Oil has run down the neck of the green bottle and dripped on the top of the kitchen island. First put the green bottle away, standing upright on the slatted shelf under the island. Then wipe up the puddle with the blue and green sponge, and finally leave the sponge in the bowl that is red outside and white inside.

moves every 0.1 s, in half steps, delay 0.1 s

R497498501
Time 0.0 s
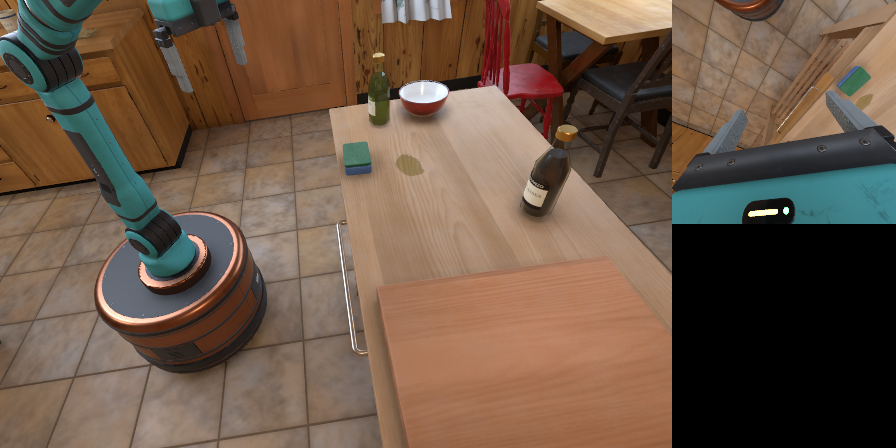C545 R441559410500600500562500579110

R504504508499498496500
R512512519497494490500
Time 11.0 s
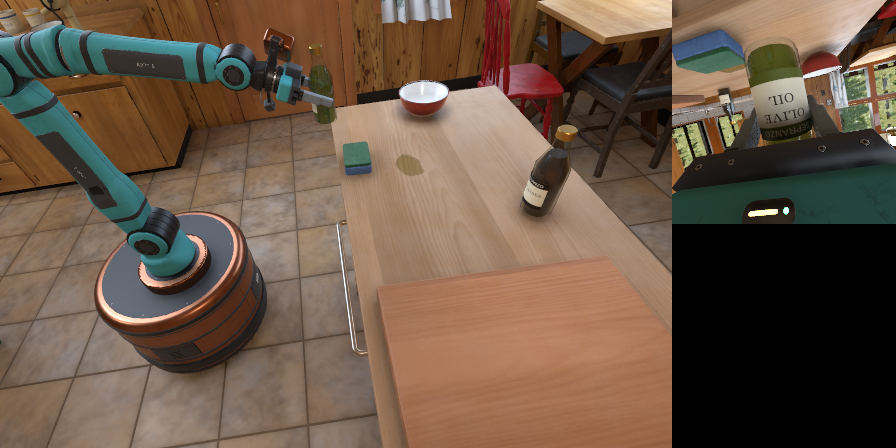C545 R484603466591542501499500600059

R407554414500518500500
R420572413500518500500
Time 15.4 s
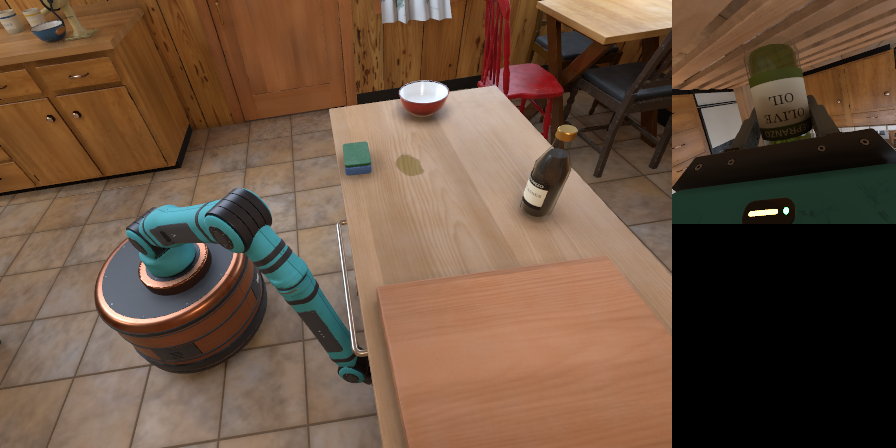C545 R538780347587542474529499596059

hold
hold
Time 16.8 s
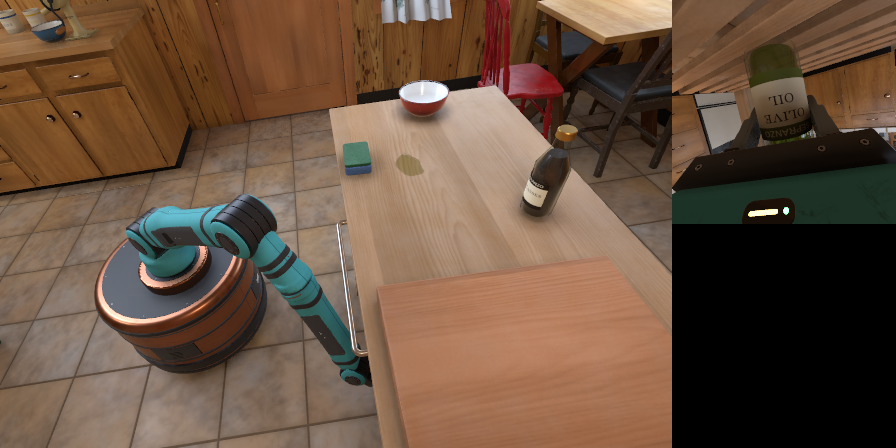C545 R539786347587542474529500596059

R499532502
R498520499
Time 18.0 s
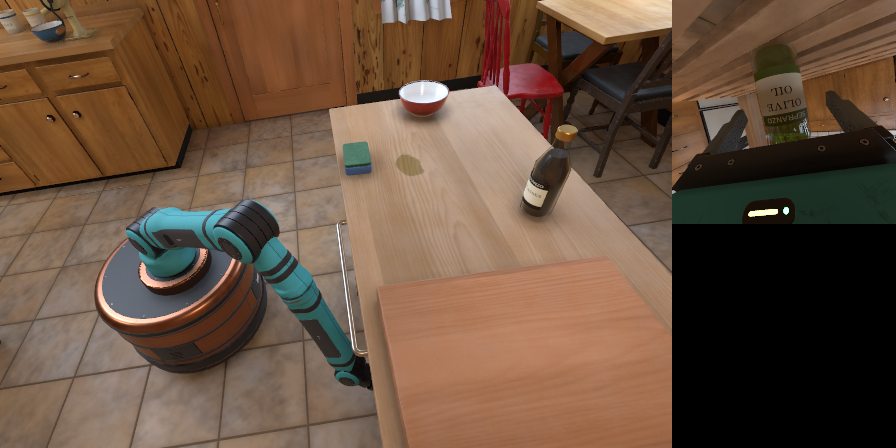C545 R533790349587542473529501596110

R410454526
R422460524
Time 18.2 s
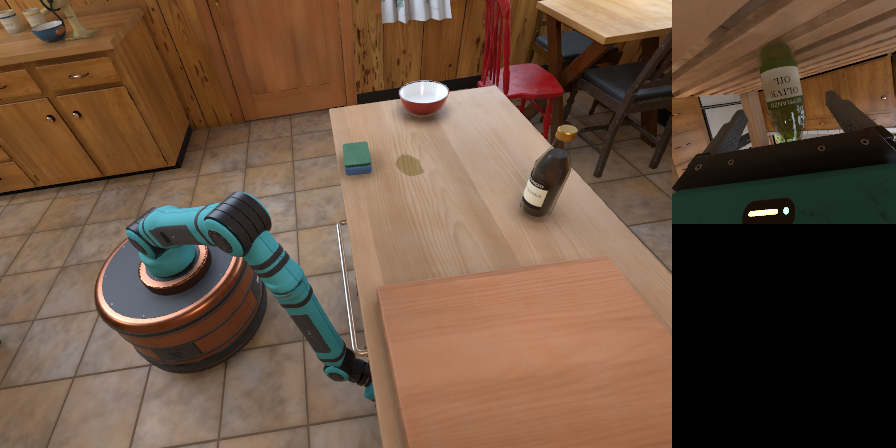C545 R525786351587542473529501596110

R435466517
R460480511
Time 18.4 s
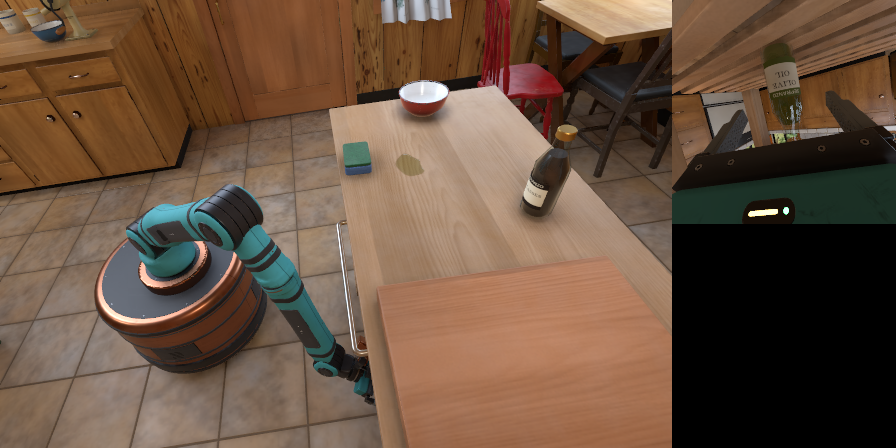C545 R518783353587542473529501596110

R481488506
R495496502
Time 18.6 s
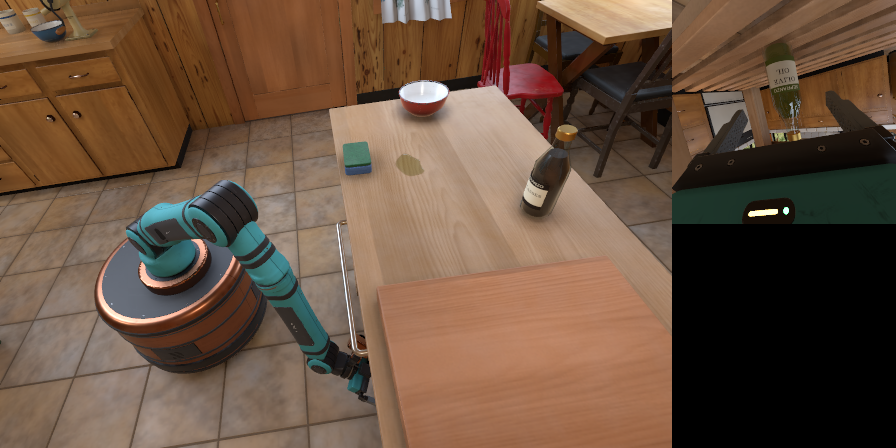C545 R515781354587542473529501596110

hold
hold
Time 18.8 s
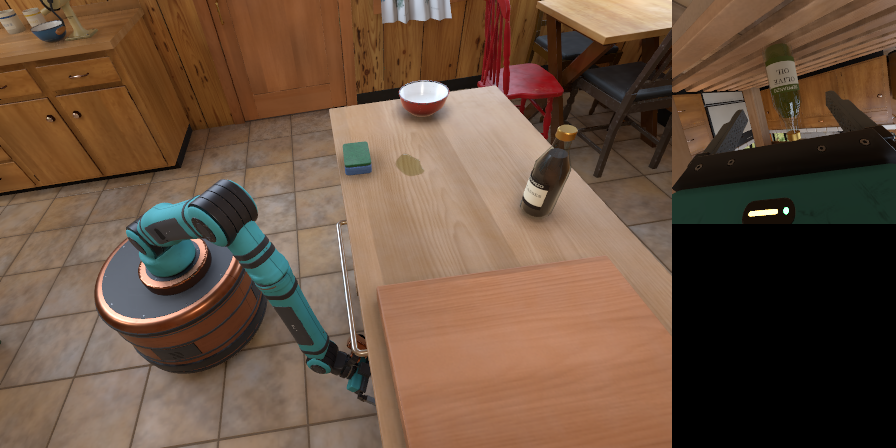C545 R514781355587542474529501596110

R487480508500502500500
R471460515500504500500
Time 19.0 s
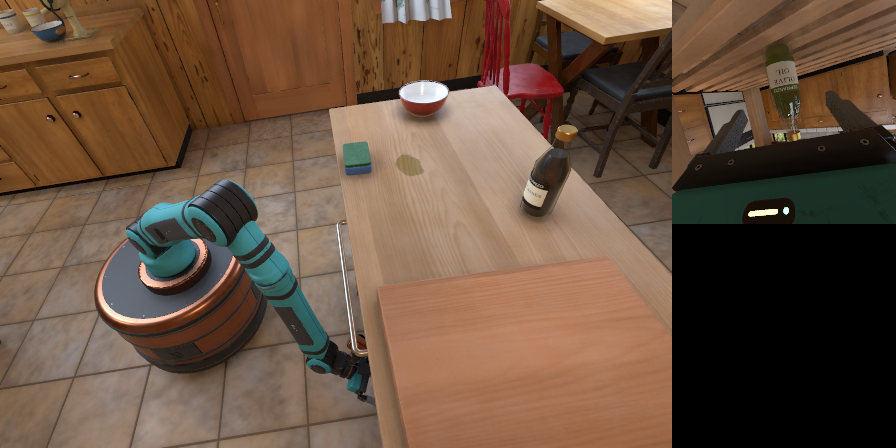C545 R514781355587542473529501596110

R450430529500506500500
R434412536502508501500
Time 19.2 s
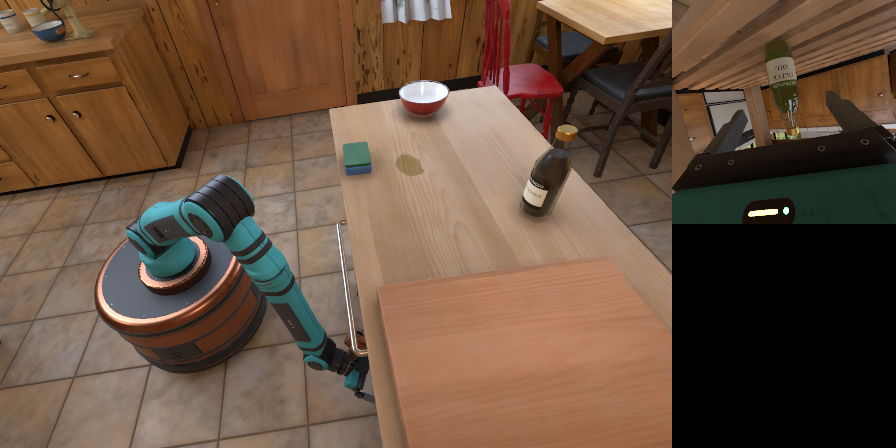C545 R512778356586542472530501595110

R425398544502508501500
R423394545501510503500
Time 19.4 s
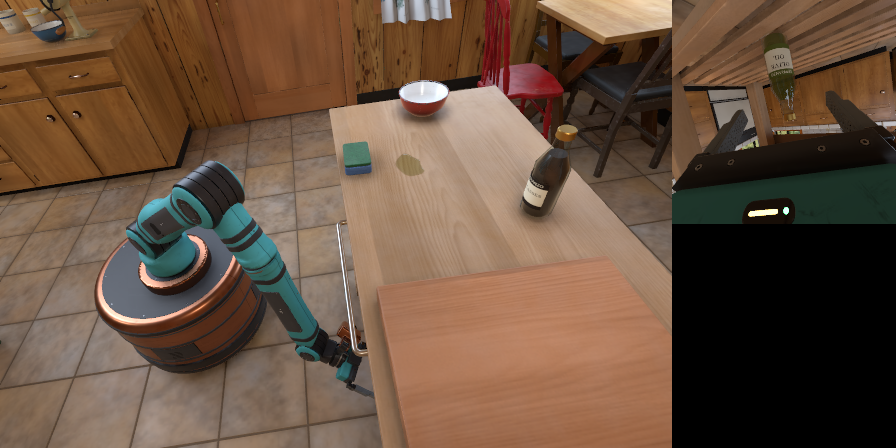C545 R506770360585543470533500595110

R420394546501510503500
R420394546501510503500
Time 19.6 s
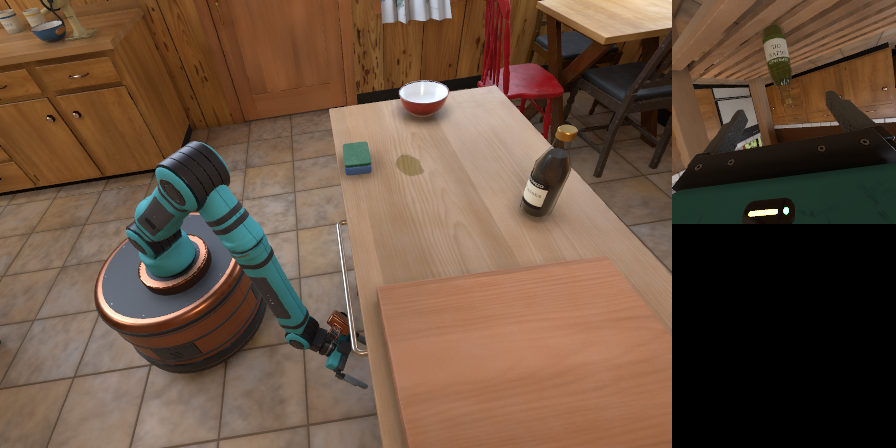C545 R497759365584544467536500593110

R420394546501508503500
R422392547501508503500
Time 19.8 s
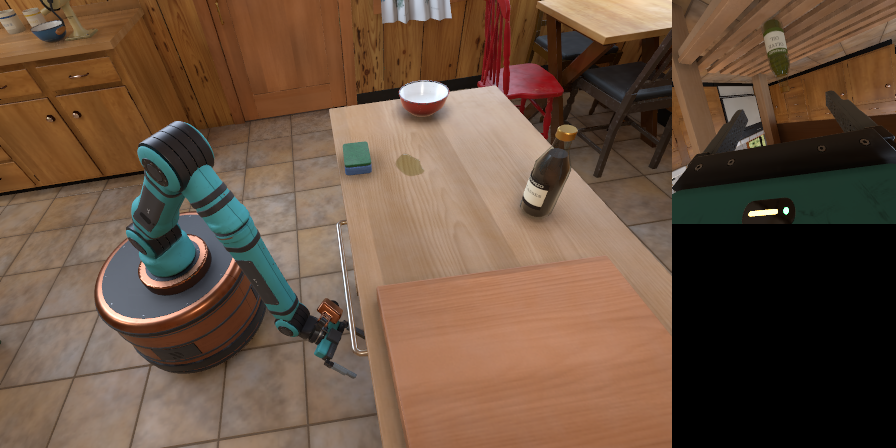C545 R490750369583544465539500592110

R425390546501508503500
R428388547501508503500
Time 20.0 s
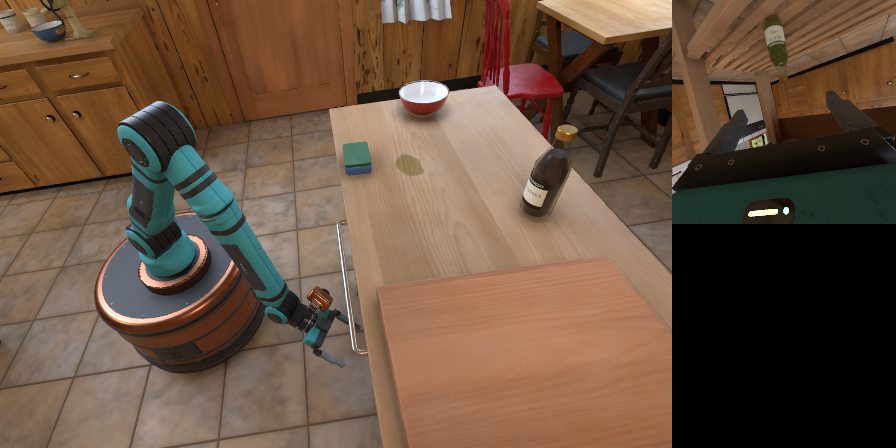C545 R485743372582545464540500592110

R432386548502508505500
R436384550502508505500
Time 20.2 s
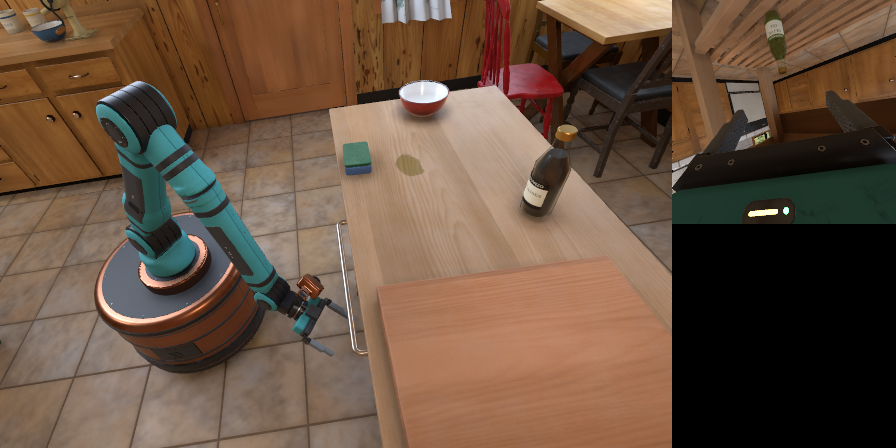C545 R479733376581545462542500591110

R439382548502508505500
R441382547502506505500
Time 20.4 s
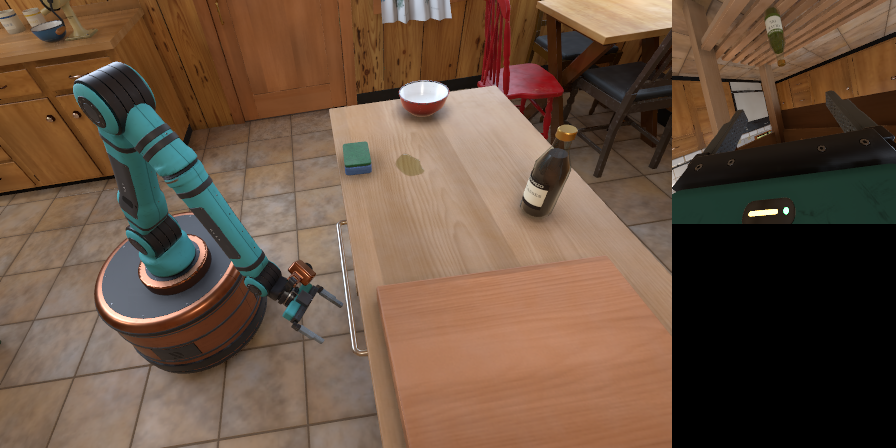C545 R473723380579547461545500589110

R447380549504506506500
R451378549504504508500
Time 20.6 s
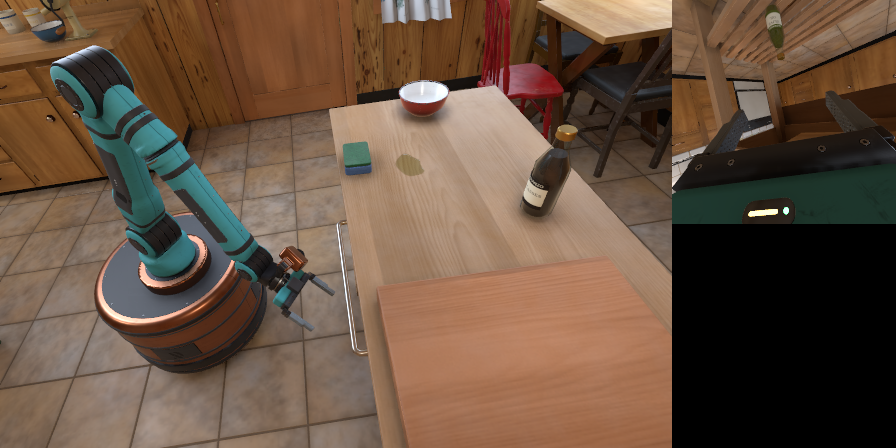C545 R467710386577549459547500588110

R455378550504504508500
R459376551504500508500
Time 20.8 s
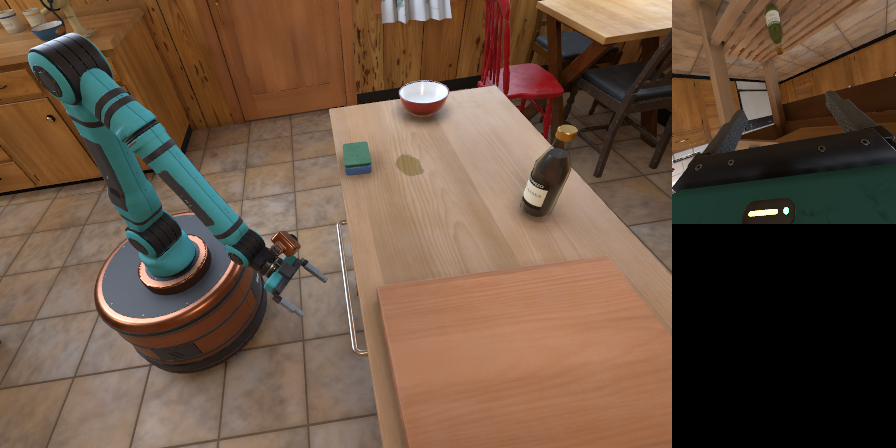C545 R464702389576551459548500588110

R464374553506494508500
R471372553506488508500
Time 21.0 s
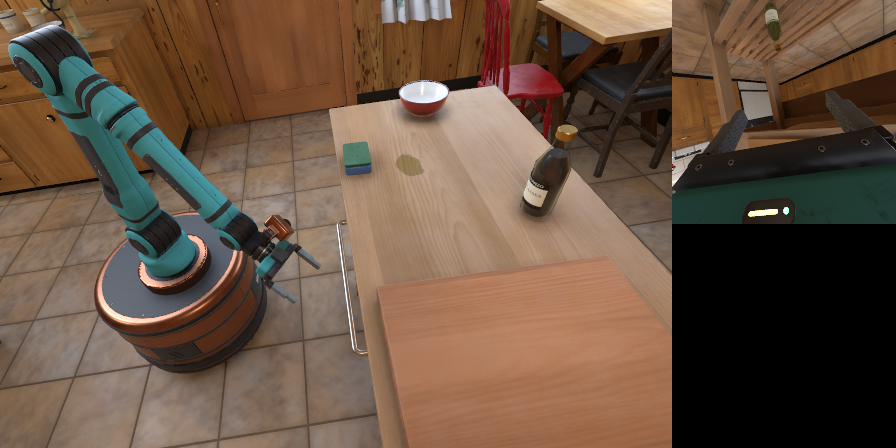C545 R460689395574554460547500588110

R475372553505486510500
R478374552505488510500
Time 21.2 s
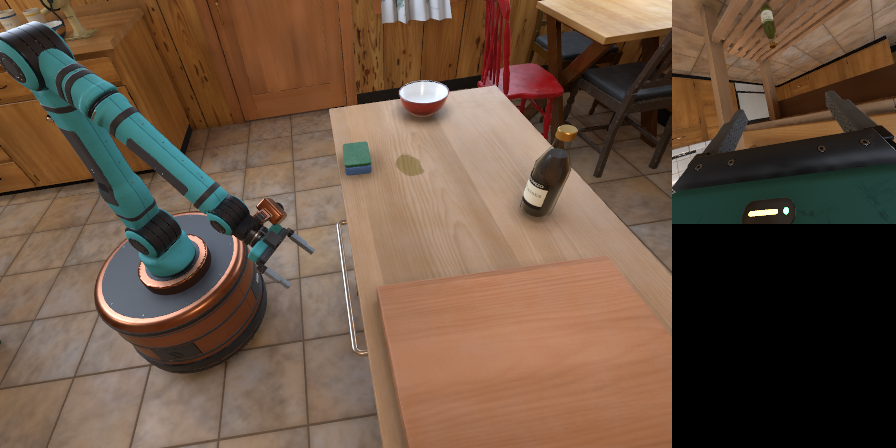C545 R458681398575556463544500590110

R482382547505492510500
R487392544505494510500
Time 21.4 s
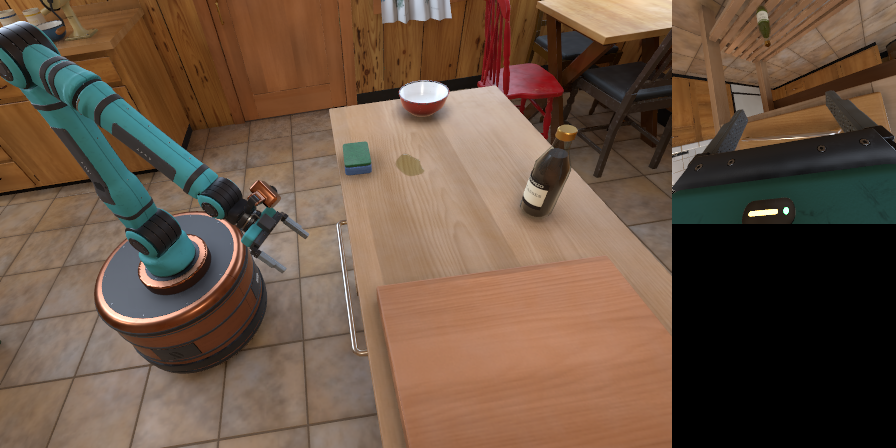C545 R456670402574559466541500591110

R492406542506496508500
R496420537504502508500
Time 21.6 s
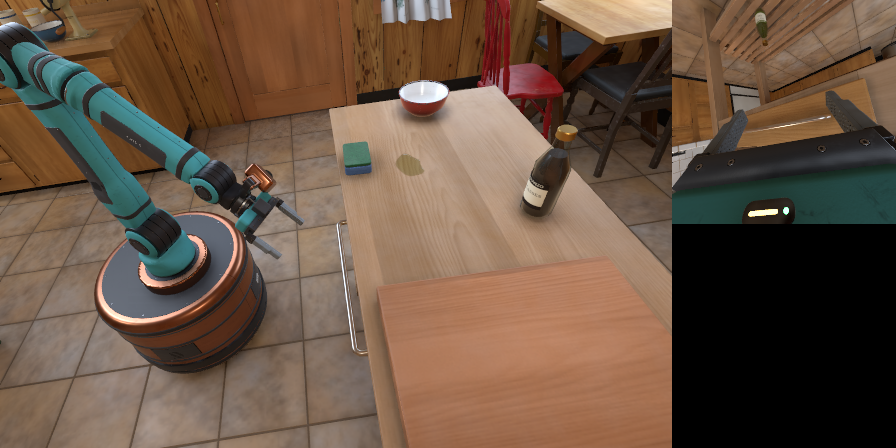C545 R455659407572562469540500592110

R495432528504510506500
R494440523502514507500
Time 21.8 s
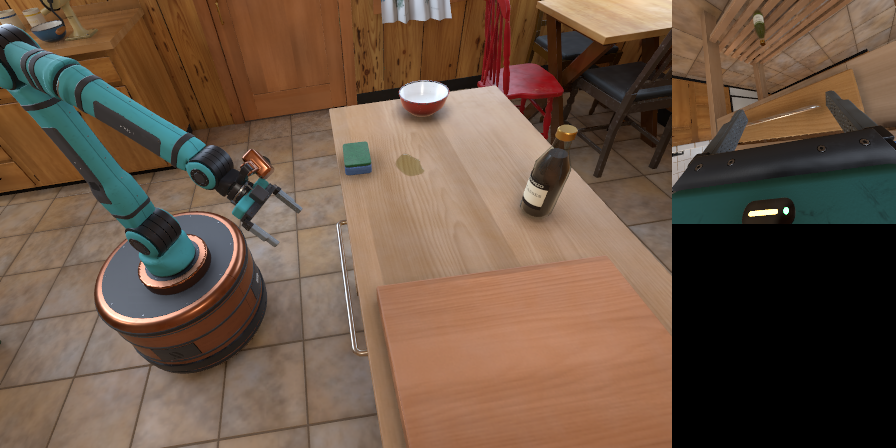C545 R455653409570564468542500591110

R496436524504518506500
R496420530506524508500
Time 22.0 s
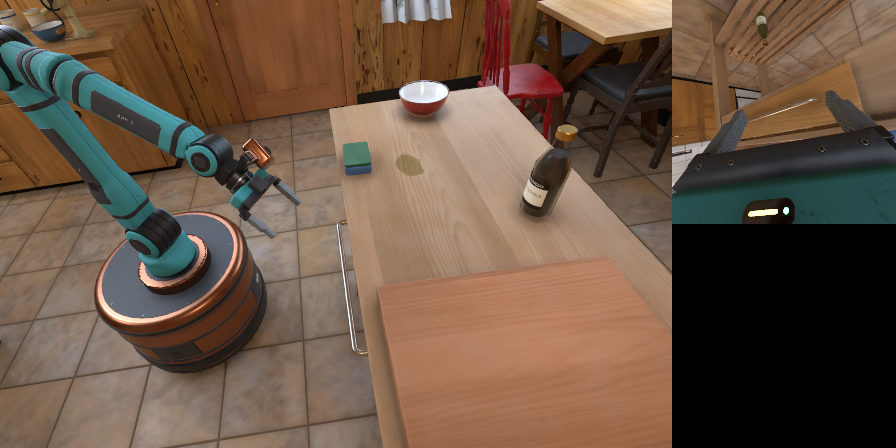C545 R454648411567565465546500589110

R501400539507530511500
R506384549509532516500
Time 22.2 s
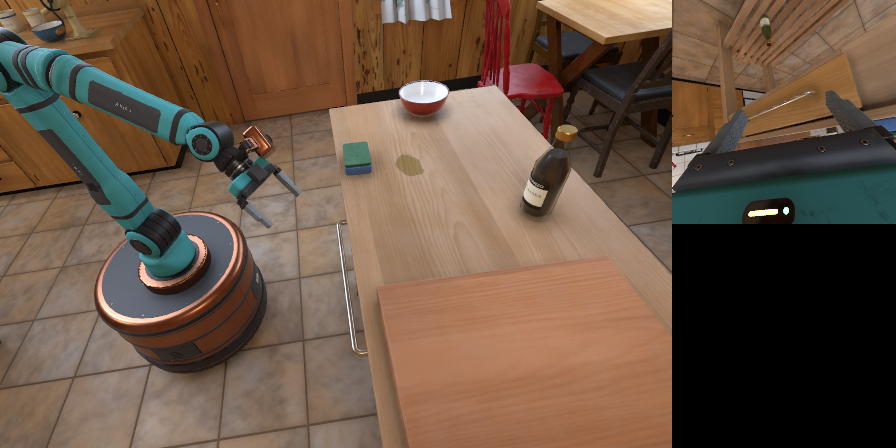C545 R454642413564567462552499586110

R513380553513532517485
R522392552515534518500
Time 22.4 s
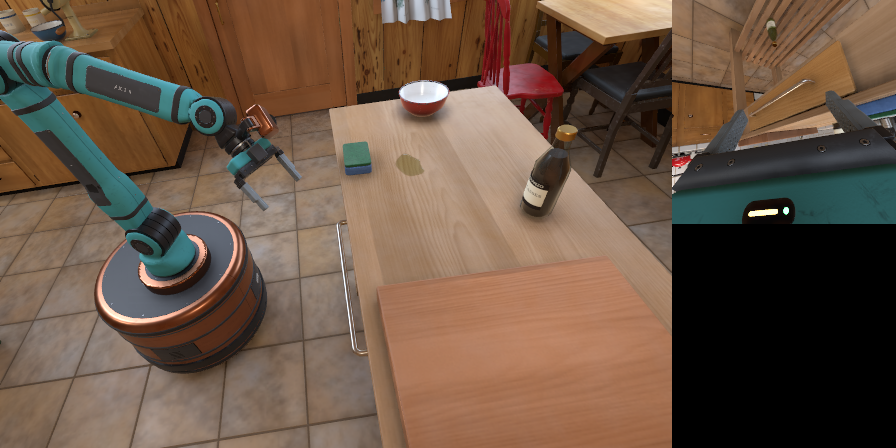C545 R455629419554573458562500579108

R528408546516536516500
R535428540516540516500
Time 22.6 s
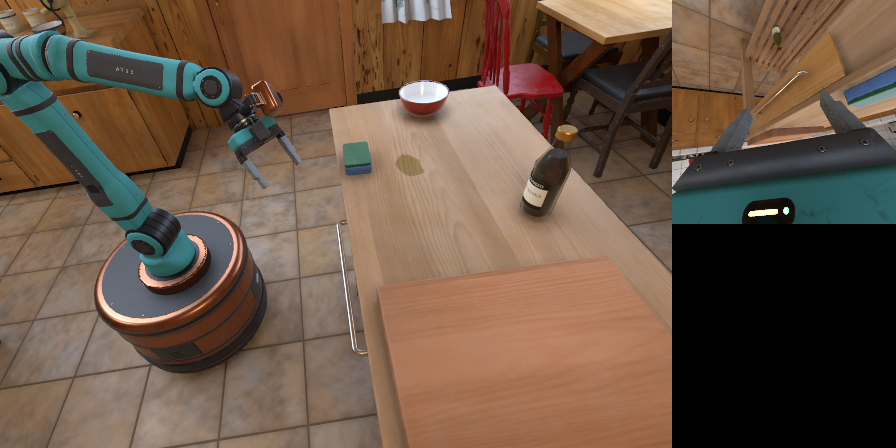C545 R458621423546577456570499571095

R539444535516542514500
R542458532517542512500
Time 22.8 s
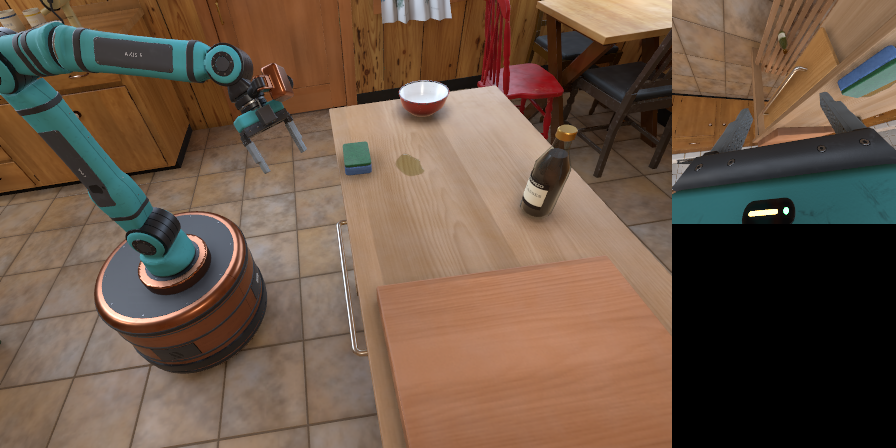C545 R460616425539580455576499564095

R544468530515542512500
R547472529516542510500
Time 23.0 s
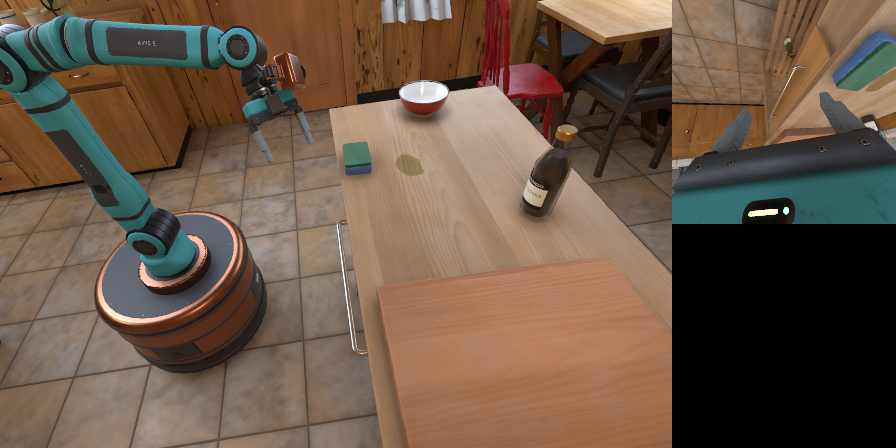C545 R464613428530584454584499554095

R552476533516542508500
R561478536519542507500
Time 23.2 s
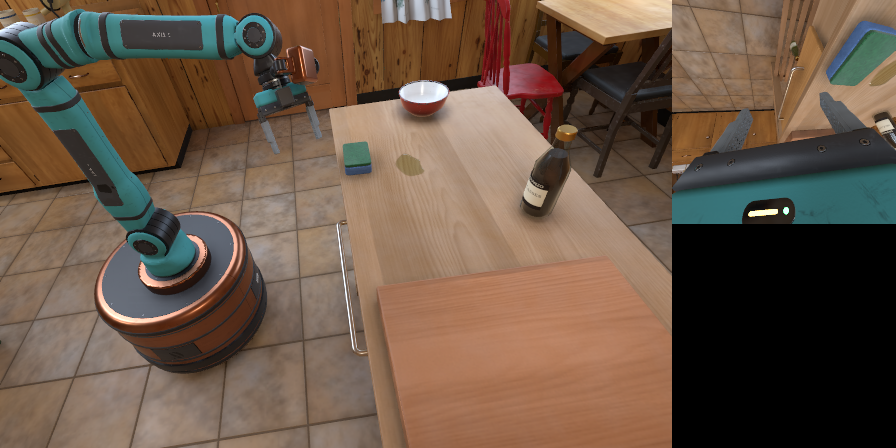C545 R468611431522587455590500543095

R571482544519542507500
R585488549517540506500
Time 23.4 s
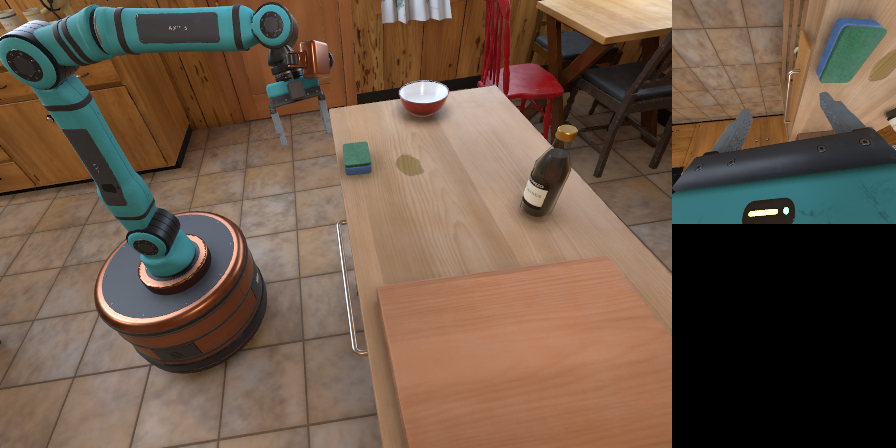C545 R474609434514589458595499531095

R593496554516538503500
R590502551512530502500
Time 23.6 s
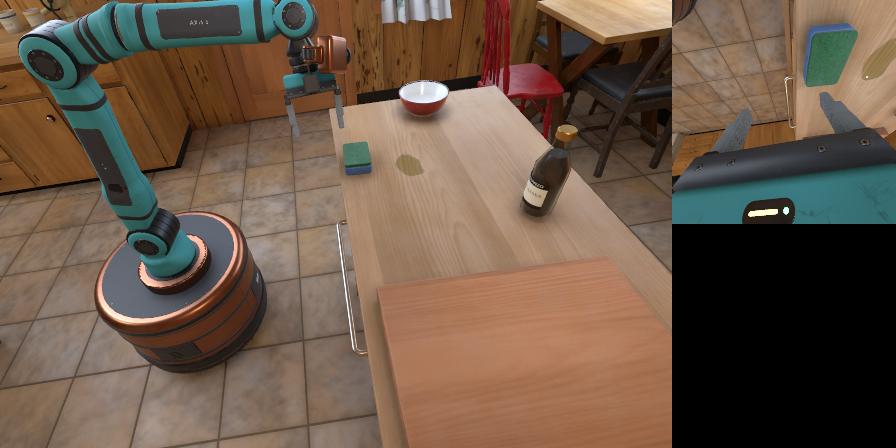C545 R484608440506592462599500516095

R580506545510520501500
R560508536506512500500
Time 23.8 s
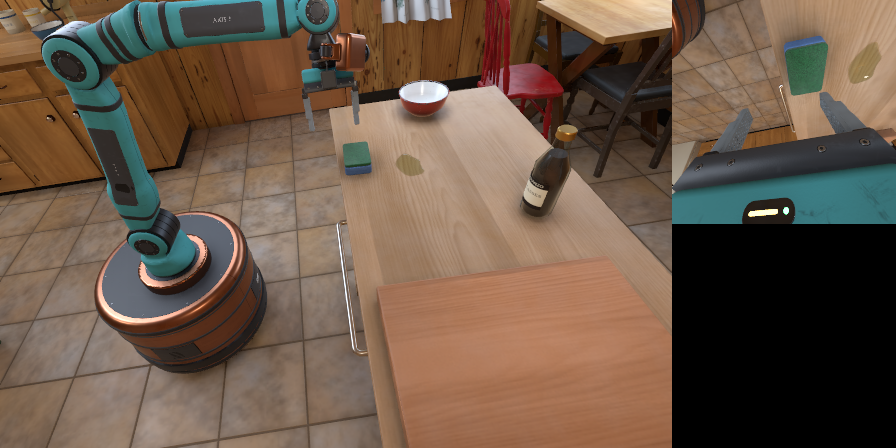C545 R492609444503593464600500508095

R541506523
R519504511
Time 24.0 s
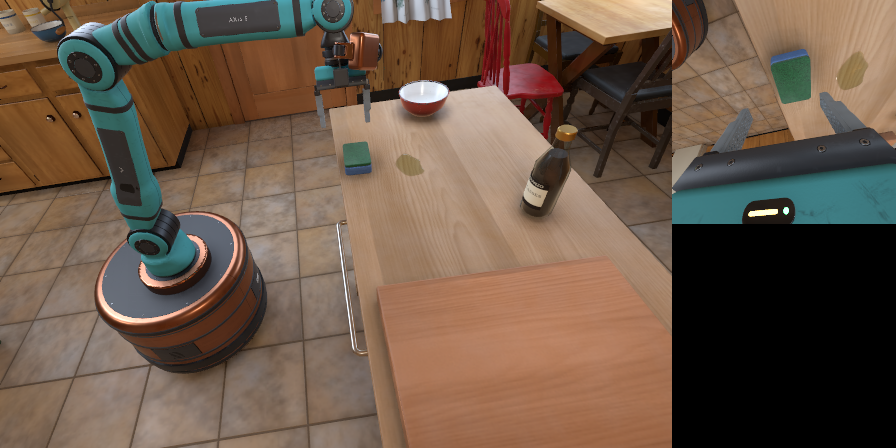C545 R496610447502594466600500505095

R507500505
hold
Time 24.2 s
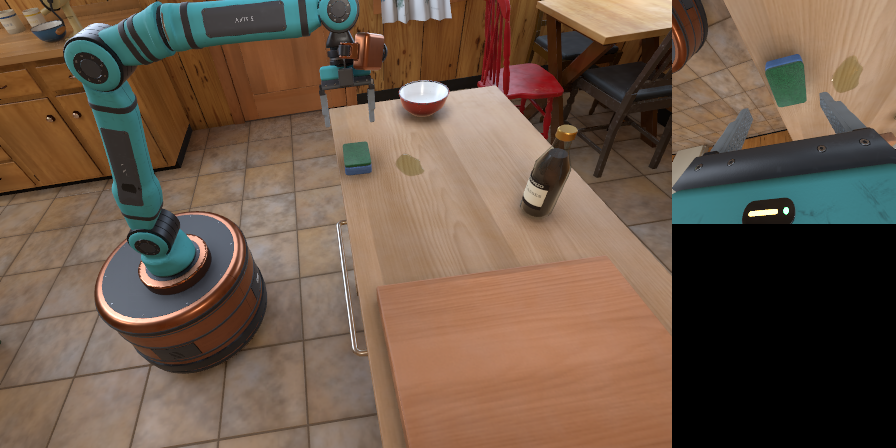C545 R497610447502594466600500505095

hold
hold
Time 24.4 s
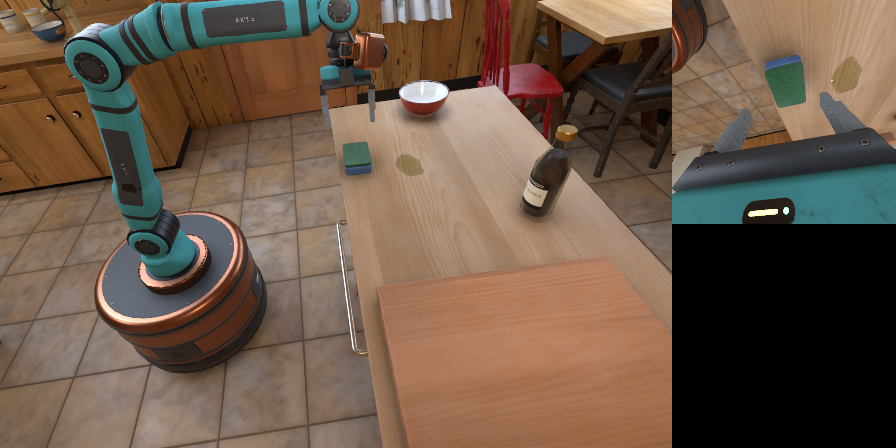C545 R497610447502594466600500505095

hold
hold
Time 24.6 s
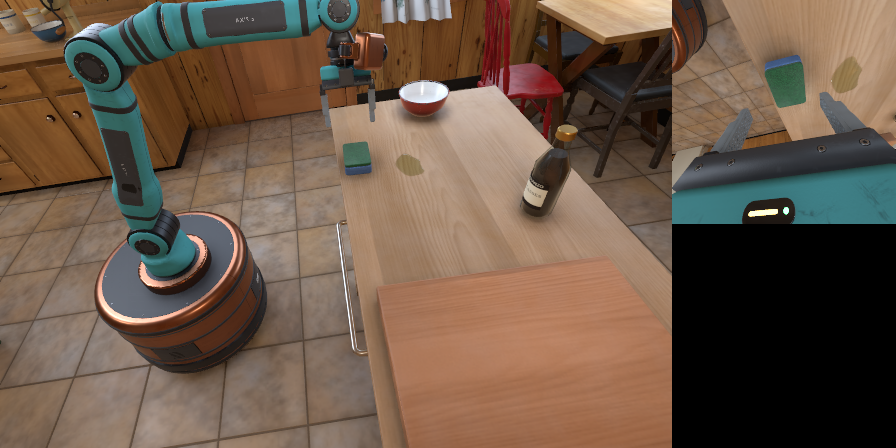C545 R497610447502594466600500505095

R496498499
R494498498
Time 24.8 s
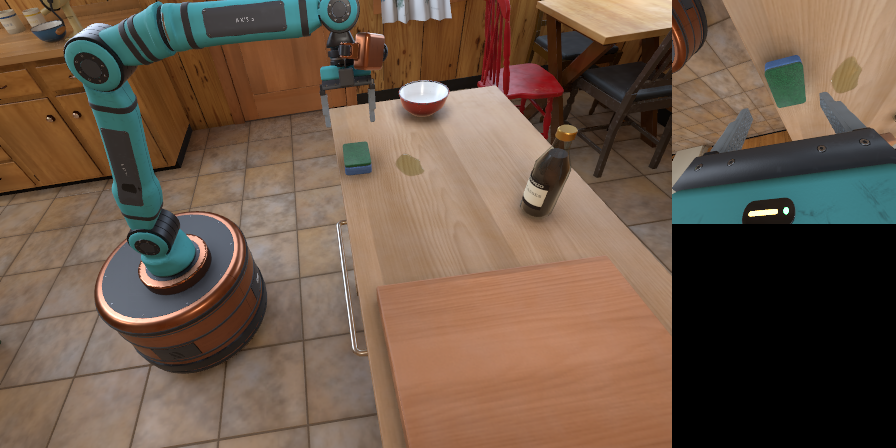C545 R497610447502594466600500506095

hold
hold
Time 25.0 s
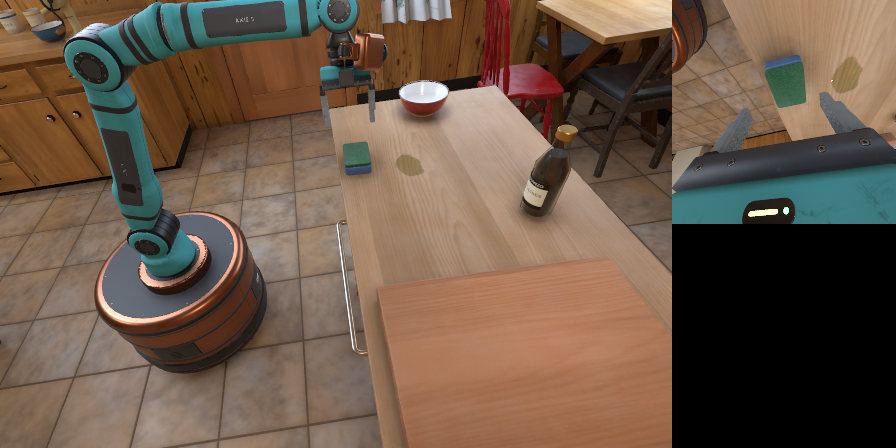C545 R497610447502594466600500506095

hold
R498500499
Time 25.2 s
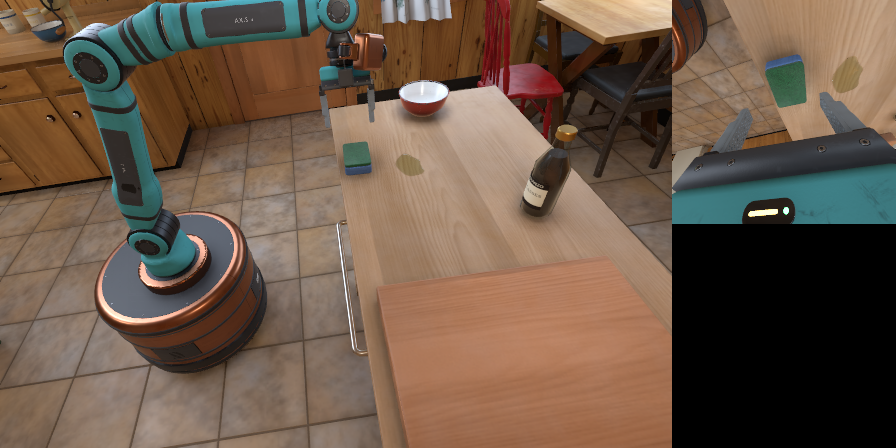C545 R497610447502594466600500506095

R502512494
R506528489500502500500
